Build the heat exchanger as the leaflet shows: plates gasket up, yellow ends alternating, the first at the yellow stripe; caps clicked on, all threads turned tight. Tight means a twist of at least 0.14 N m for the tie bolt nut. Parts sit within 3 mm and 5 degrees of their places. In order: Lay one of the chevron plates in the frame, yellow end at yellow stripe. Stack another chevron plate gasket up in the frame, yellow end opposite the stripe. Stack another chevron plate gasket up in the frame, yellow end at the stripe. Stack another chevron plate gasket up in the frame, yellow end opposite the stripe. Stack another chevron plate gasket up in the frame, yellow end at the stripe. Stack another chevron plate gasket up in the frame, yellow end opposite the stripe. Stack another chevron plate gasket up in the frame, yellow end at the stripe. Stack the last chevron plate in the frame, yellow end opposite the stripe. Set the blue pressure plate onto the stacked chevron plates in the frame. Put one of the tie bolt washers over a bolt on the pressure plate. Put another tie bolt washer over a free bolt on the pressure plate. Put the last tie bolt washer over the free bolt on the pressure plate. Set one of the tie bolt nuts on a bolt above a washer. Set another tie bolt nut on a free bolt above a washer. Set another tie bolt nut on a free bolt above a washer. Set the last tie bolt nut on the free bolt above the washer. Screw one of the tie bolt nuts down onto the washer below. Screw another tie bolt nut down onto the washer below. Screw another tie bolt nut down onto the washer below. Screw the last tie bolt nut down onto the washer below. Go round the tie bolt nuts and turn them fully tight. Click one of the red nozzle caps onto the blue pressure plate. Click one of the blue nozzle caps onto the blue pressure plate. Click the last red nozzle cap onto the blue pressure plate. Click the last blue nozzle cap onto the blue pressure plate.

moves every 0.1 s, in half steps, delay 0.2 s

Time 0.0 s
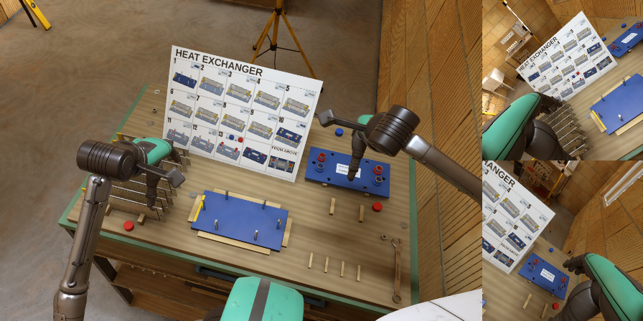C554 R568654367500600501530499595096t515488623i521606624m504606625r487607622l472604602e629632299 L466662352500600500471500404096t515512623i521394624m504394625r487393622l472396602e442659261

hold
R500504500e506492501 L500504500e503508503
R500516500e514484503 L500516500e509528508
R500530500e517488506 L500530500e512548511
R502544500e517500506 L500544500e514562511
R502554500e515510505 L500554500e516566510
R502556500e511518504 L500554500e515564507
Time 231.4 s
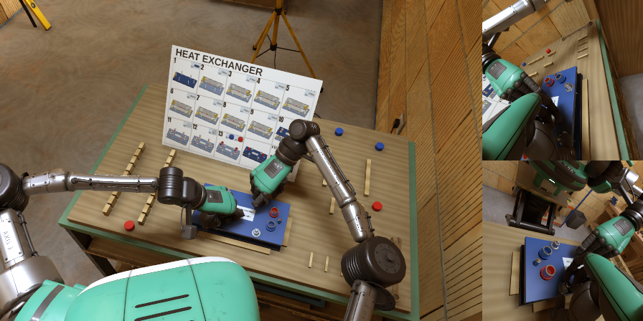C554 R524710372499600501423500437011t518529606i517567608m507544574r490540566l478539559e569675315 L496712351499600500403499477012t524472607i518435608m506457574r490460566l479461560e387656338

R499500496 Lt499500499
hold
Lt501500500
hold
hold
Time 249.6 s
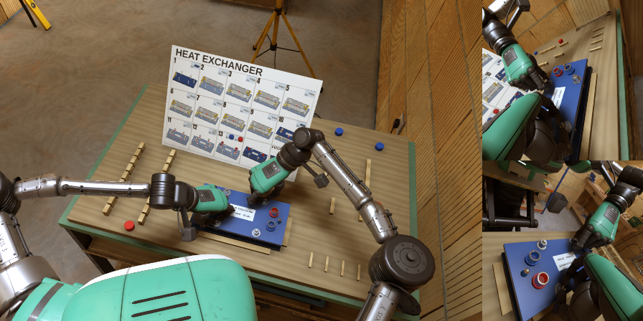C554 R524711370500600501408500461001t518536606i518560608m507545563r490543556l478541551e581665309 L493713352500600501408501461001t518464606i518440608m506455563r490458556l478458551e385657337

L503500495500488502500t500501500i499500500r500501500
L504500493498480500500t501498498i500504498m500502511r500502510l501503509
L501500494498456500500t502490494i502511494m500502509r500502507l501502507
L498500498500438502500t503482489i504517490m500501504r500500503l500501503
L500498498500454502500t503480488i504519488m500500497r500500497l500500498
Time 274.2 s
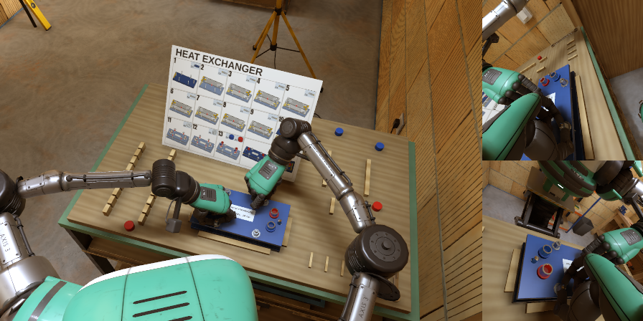C554 R523711369499600501431500428001t517536606i518560608m506545563r490542556l479541551e571667315 L493713352500600501400500495002t521464607i518440609m507455563r490457556l478458551e385660338

hold
hold
R500500498500516498500e516494491
R500500498500530498500
R500500500500538500500
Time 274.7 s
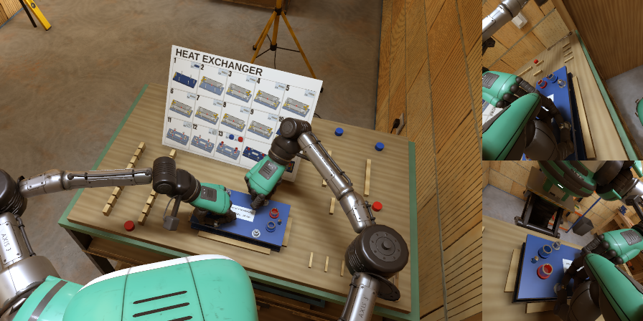C554 R523711369500600501428500431001t517536606i518560608m506545563r490542556l479541551e572667314 L493713352500600501400500500002t521464607i518440609m507455563r490457556l478458551e386660338

R500500500500536500500
R500500500500524500500
hold
hold
hold
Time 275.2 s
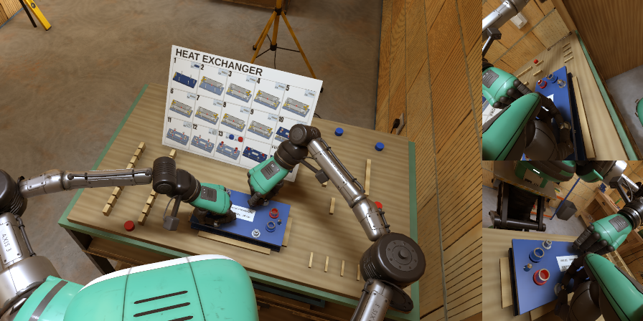C554 R524711369500600500414500450001t516536606i518560608m506545563r490542556l479541551e578667311 L493713352500600501400500500002t520464607i518441609m507455563r490457556l478458551e385660338

hold
L500498500
hold
R500500498500512500500
R500500498500526500500
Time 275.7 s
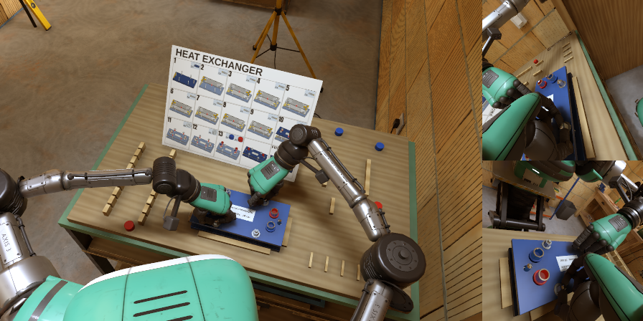C554 R524711369500600500414500450001t517536606i518560608m506545563r490542556l479541551e578667311 L493713352500600501400500500002t520464607i518441609m507455563r490457556l478458551e385660338

R500500498500534500500e529494478
R500500500502536500500
R498500500502526498500
hold
R498500500500502500500
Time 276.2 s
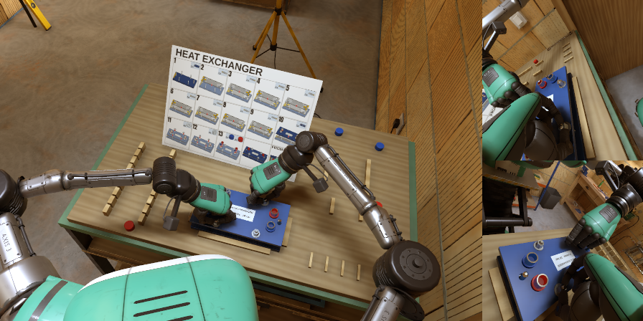C554 R524711369500600501404500473001t515536606i518560608m506545563r490542556l479541551e584667306 L493713352500600501400500500002t520464607i518441609m507455563r490457556l478458551e385660338

hold
hold
R500500500500506500500
R500500500500514500500
R500500500500514500500t507520488i504482487m500501499r500501499l500501499
hold
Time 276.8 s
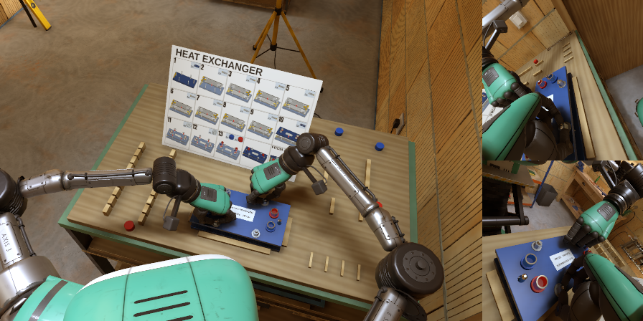C554 R524711369500600501403500476001t515536606i518560608m506545563r490542556l479541551e585667305 L493713352500600501400500500002t520464607i518441609m507455563r490457556l478458551e385660338

hold
R498500500500496500500t506517490i504484489
R500500502500492500500t502508496i501493496
R500500502500488500500t499500500i500501500
R500500500500478500500t503502499i501497499m500498511r500497510l501497509
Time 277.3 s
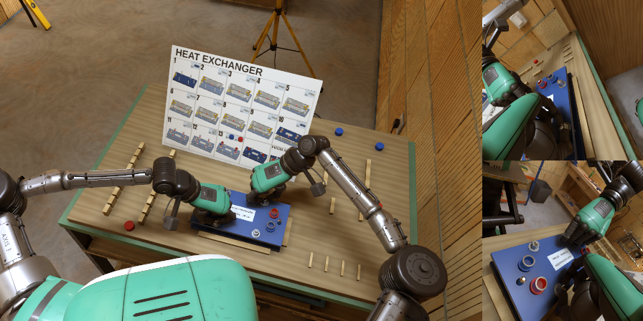C554 R524711370500600501402500478002t515535606i518559607m506546563r490543555l478542550e585667305 L493713352500600501400500500002t520464607i518441609m507455563r490457556l478458551e385660338

R500500500500452500500t503510495i502490495m500498509r500498508l501497507
R500500500500432500500t505518490i504483490m500499504r500499504l501499503e444496541
R500500500500450500500t504519488i504481488m500500497r500500497l500500498
R500500500500482500500r500500497
R500500498500500500500m500500497r500501497l500501498
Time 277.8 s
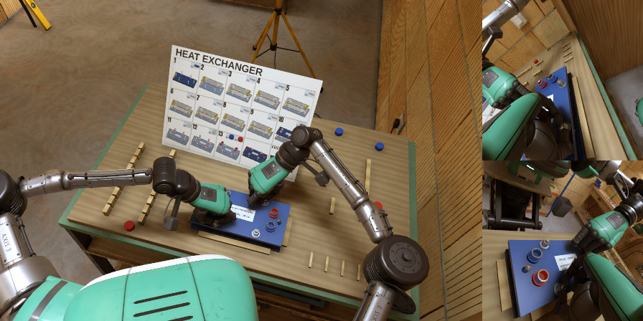C554 R524711370500600501414500448000t517536606i518560608m506543571r490541563l479539557e578667311 L493713352500600501400500500002t520464607i518441609m507455563r490457556l478458551e386660338

R502500498500504500500t501519488i504481487m500500497r500501497l501501498
R500500498500506500500m500500497l501501498
R500500498500510500500
R500500498500520500500m500501498r500501498l500501498
R500500498500532498500
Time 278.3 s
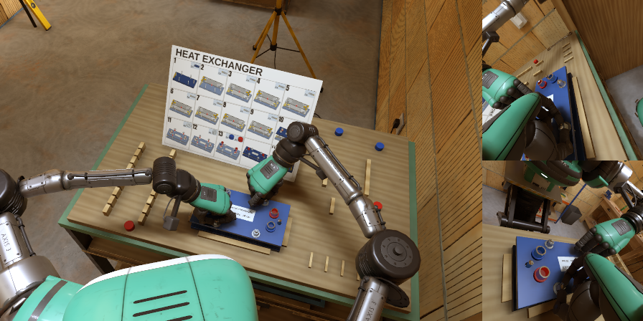C554 R523711370499600501417500444000t518536606i519560608m506543565r490541558l479541553e577667312 L493713352500600501400500500002t520464607i518441609m507455563r490457556l478458551e386660338

R500500498500538498500
R500500498500536500500
R500500498500524500500e520496484
hold
hold
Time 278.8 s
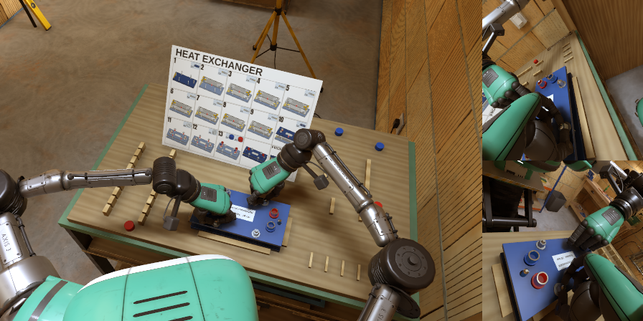C554 R524711370500600501405500468001t515536606i519560608m506544563r490542556l478541551e583667307 L493713352500600501400500500002t520464607i518441609m507455563r490457556l478458551e385660338

hold
R498502500500498500500t503515491i502484490r500501500
R498502502500492500500t501505497i501494497
R498502500500486500500t500499500i499500500r500499500
R500502500500480500500t502502499i498497499m500499511r500497510l500498508
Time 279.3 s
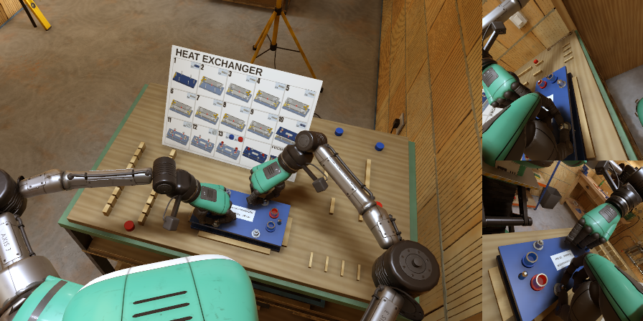C554 R524711370500600501406500467001t515536606i521560608m506544563r490543556l478541551e582667307 L493713352500600501400500500002t520464607i518441609m507455563r490457556l478458551e386660338

R500500500500464500500t504511495i501490495m500499508r500498507l501498506
R498500500500450500500t504518489i503483489m500500503r500500503l500499503
R500500500500466500500t504520488i504480487m500500497r500500497l501501498
Rt502519488r500500497
R500500498500502500500m500500497r500500497l501501498
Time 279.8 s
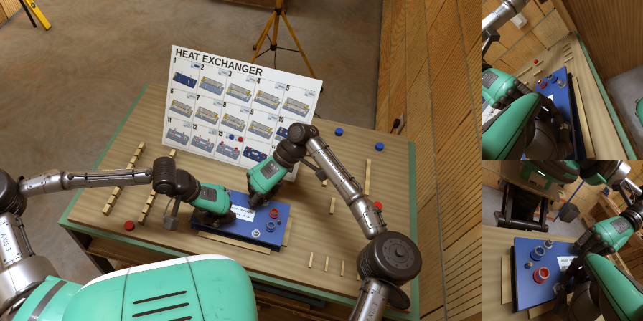C554 R523711370500600501419500441000t518536606i519559608m506544569r490541562l479540556e575667312 L493713352500600501400500500001t520464607i518441609m507455563r490457556l478458551e386660338

R500500500500504500500m500500497r500500497l500500498
R500500500500504500500m500500497r500501497l500500498
R500500500500508500500e509494494
R500500500500520500500m500501498l500501498e519494488
R500500500500532500500t502519488r499501499
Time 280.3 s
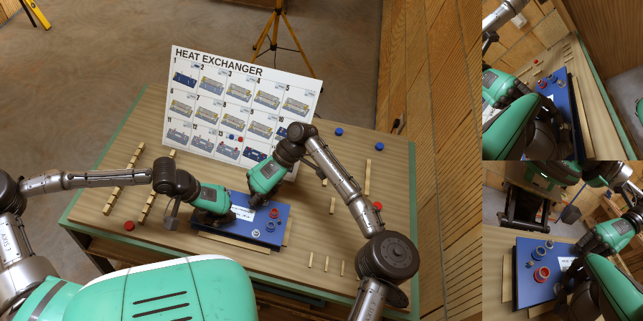C554 R523711370499600501418500443000t517536606i518559608m506543565r491541558l479540553e576668312 L493713352500600501400500500002t520464607i518441609m507455563r490457556l478458551e386660338

R500500500500538500500
R500502500500536500500
R500502502500522500500i504480486m500501499r500501499
hold
hold
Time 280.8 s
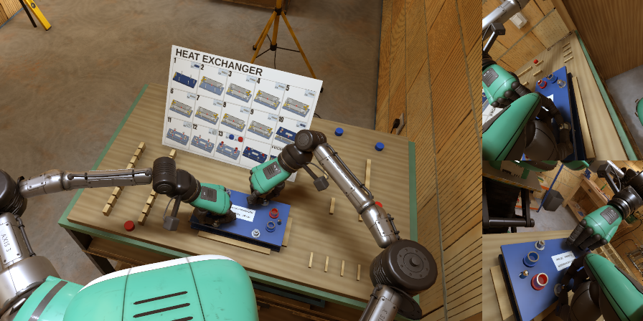C554 R524711369499600500405499468001t515536606i518559608m506545563r490542556l478541551e583667307 L493713352500600501400500500002t519464607i518441609m507455563r490457556l478458551e385660338

Lt502480487i505521485
R500502500500502498500
R500502500500508498500
R500502502500514500500
R500502502500512500500
hold
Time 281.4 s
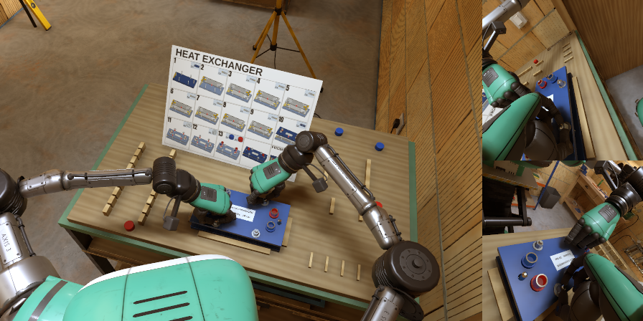C554 R524711370500600501404500472001t515536606i519559608m506545563r490543556l478541551e584667306 L493713352500600501400500500002t520464607i518441609m507455563r490457556l478458551e386660338

hold
R500502502500496500500t503515491i502484490
R500504502500492500500t501505497i500494497
R500504502500486500500t500499500i500501500
R500502500502478500500t503502499i499496498m500498511r500498510l500498508e485496513
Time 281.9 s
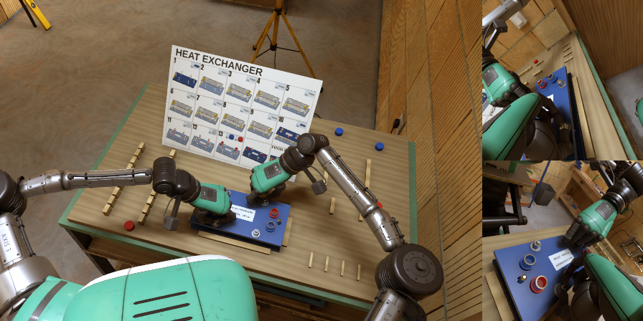C554 R524711370500600501403500474001t514536606i520559608m506545563r490543556l478541551e584667306 L493713352500600501400500500002t520464607i518441609m507455563r490457556l478458551e386660338

R500502500500458500500t504510495i501489494m500498509r500498508l501498506
R500500500500442500500t505517490i503482489m500499504r500500503l500499503
R500500498500458500500t503514493i503485492m500500497r500500497l501501498
Rt502515492i504484491r500500497
R502500498500500498500t501517490i503482489m500500497r500500497l501501498
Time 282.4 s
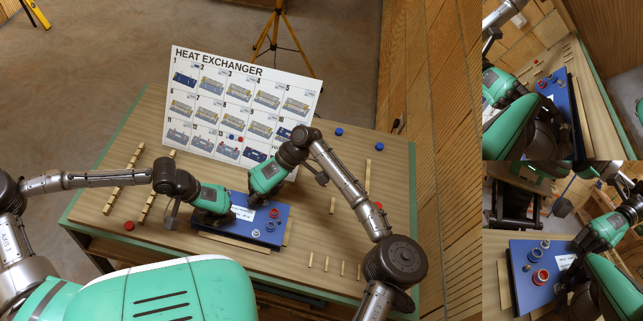C554 R523711370499600501417500444000t518536606i518559608m506543570r490541562l479540556e576667312 L493713352500600501400500500001t520464607i518441609m507455563r490457556l478458551e386660338

R502502498500504498500t501519488i504481487m500500497l500500498
R502502498500506500500t502519488i505480486m500500497r500501497l500500498
R502502498500508500500i504480486l500500498
R502502498500520500500t502519488m500501498r500501498l500501498
R502502498500532500500e529494480
